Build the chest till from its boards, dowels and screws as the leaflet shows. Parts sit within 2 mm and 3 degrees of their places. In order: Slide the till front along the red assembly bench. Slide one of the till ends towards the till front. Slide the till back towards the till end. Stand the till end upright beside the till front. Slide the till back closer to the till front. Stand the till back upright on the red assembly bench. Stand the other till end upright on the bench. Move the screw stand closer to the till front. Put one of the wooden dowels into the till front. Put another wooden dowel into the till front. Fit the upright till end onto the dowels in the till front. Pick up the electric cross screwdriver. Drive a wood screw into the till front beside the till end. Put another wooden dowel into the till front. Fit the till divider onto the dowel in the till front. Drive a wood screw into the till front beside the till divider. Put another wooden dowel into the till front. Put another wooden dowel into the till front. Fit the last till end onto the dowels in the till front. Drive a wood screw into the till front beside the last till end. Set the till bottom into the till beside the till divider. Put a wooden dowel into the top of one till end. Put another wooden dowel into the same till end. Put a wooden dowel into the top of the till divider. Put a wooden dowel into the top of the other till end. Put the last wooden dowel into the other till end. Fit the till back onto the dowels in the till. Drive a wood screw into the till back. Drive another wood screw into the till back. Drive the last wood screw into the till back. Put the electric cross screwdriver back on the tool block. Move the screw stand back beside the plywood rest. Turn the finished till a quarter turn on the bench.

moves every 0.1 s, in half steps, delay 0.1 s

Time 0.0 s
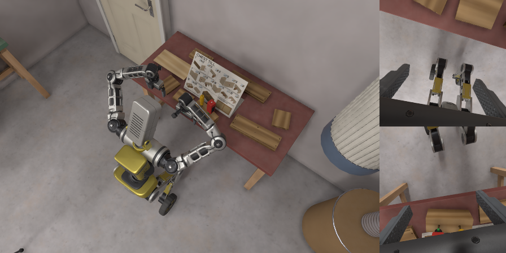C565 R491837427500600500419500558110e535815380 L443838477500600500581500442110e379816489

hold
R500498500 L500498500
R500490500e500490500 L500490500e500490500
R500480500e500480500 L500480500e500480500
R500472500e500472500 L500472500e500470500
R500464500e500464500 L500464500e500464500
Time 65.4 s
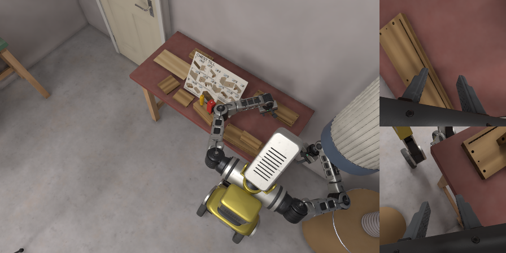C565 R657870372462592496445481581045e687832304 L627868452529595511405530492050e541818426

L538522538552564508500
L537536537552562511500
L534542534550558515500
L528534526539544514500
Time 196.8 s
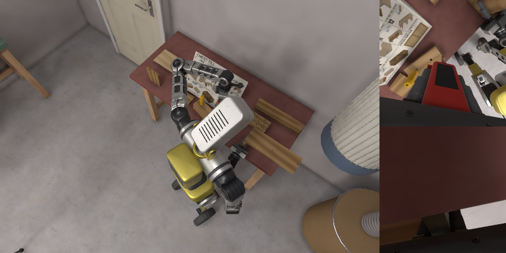C565 R591874410560476576421499562018e554860302 L538814446500600500483500401042e473780477

L462526525
L484518510
hold
L500498500
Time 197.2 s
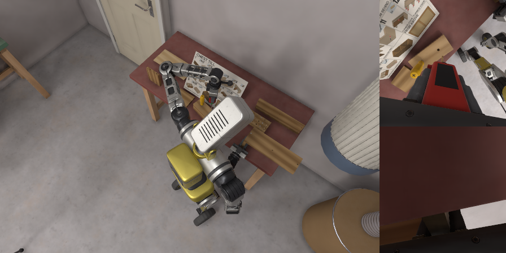C565 R591874410560476576421499562018e554860302 L531818451500600500483500401042e466783475

hold
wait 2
L500500500
hold
hold
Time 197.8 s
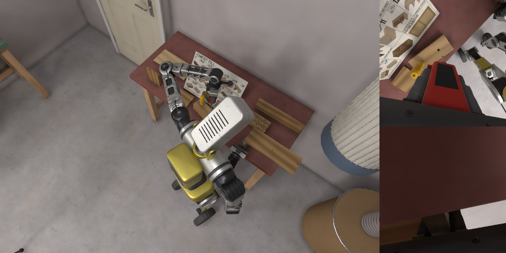C565 R591874410560476576421499562018e554860302 L531819451500600500483500401042e466783475

L500498500
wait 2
R500490500497500494500
R501484498492502489500
R501480498482502477500
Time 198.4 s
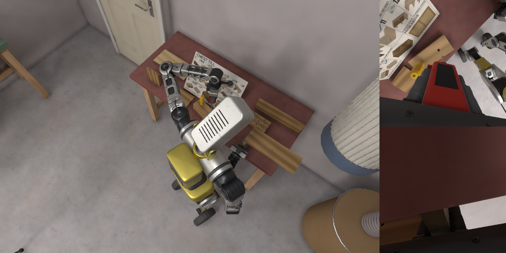C565 R591873410560476576422502562018e554860301 L531819451500600500483500401042e466783475

R500480496475500465500
R503486495466500453500
R506494492460502448500
R512494490459502445500
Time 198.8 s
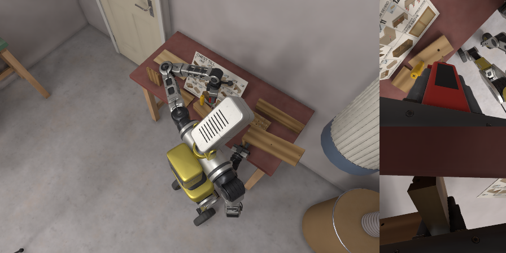C565 R591870409553477581426534558018e554860297 L531819451500600500483500401042e466783475

R516496486457500444500e515492472
R522496484457502444500e515490472
R525496482459502445500e508492472
R526496480461502446500e502492474
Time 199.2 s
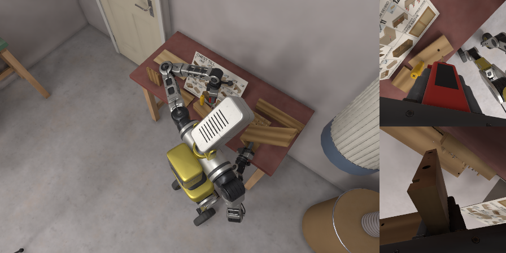C565 R596870406545487589454582535018e557857289 L531819451500600500483500401042e466783475

R528496476462502447500e499492475
R531496475462500447500e498492478
R534498473461500448500e496494478
R535496471463502449500e496494482
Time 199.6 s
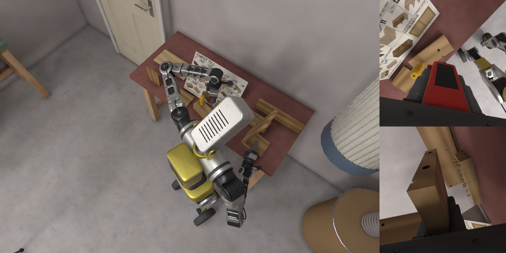C565 R602871401541497591489599508018e556856285 L531819451500600500483500401042e466783475

R534496470466502453500
R533496472468502454500
R533496472468502454500
R533496475466500453500
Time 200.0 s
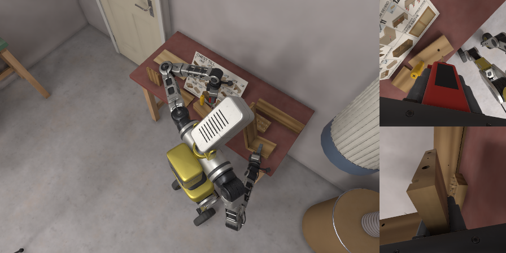C565 R611871394543510590533591474018e554855281 L531819451500600500483500401042e466783475

R533494476465500455500
R530494477465502455500
R527494478467502456500
R521494482468500454500
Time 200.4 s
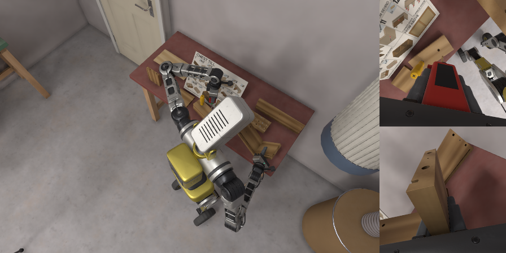C565 R618871389550520584563559449018e553855281 L531819451500600500483500401042e466783475

R517494484466498453500
R514498487465500455500
R510502489469500459500e495502504
R505510496479500471500e501500503
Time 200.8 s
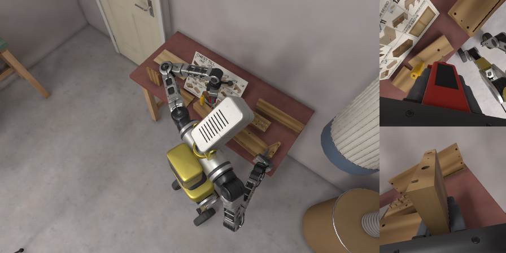C565 R622871386559524577577513438018e552855282 L531819451500600500483500401042e466783475

R501514498489498483500e498502504
R498514499498498495500e495502504
R498512499
R497504501504500505500
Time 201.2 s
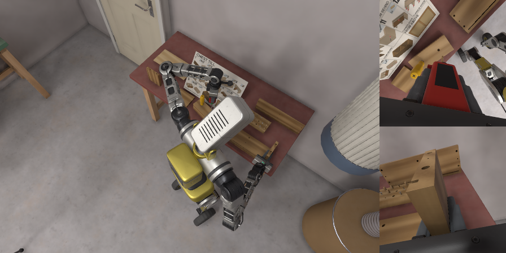C565 R622875385560524576578501438018e551856282 L531819451500600500483500401042e466783475

R497502501498500499532
hold
hold
R501504498
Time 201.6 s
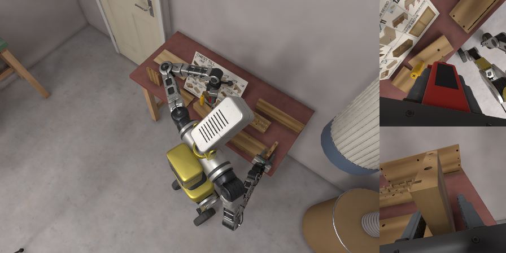C565 R622875386560524576578500438050e551856283 L531819451500600500483500401042e466783475

hold
hold
hold
R494498490
R485496481
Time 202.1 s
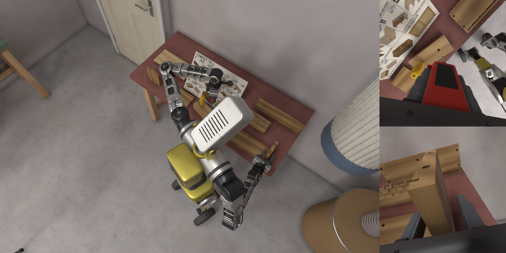C565 R622875385560524576578500438050e550856282 L531819451500600500483500401042e466783475

R471490465
R460480448
R448476430
R443474423
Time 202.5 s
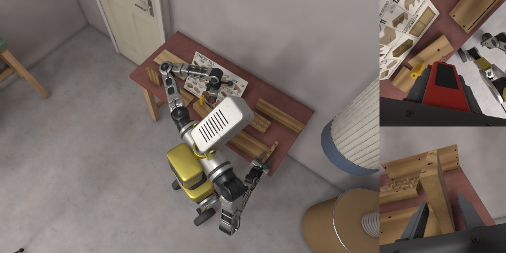C565 R616873378560524576578500438050e545852275 L531819451500600500483500401042e466783475

R445468424
R457458435
R500440466
R547422500e576488476
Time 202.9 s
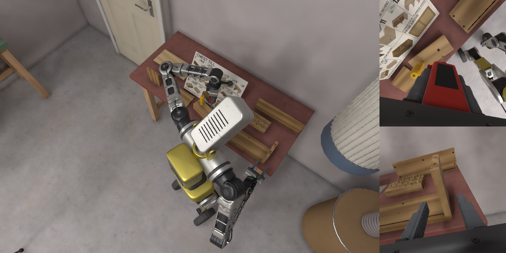C565 R604864361560524576578500438050e534839258 L531819451500600500483500401042e466783475

R584410525e629502495
R597404535e656494509
R593398535e651480517
R579396530e633466522
